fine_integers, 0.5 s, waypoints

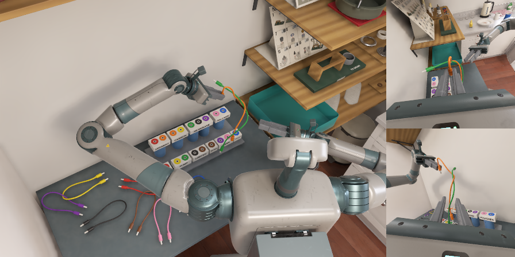R 520 -62 337, 35 93 8, 87 -29 -40, 30. L 553 132 490, 33 -71 -62, -91 -42 0, 13. Base. Camera -462 338 1559, 62 -6 -78, -6 -100 3
51987,-6227,33651,-14876,-6343,-12033,3000,55328,13210,49047,20817,-13343,10056,1258,0,0,0

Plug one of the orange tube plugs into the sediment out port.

52838,-5137,33669,-14724,-6330,-11572,3000,55322,13213,49070,20805,-13333,10067,32,1,-9,1
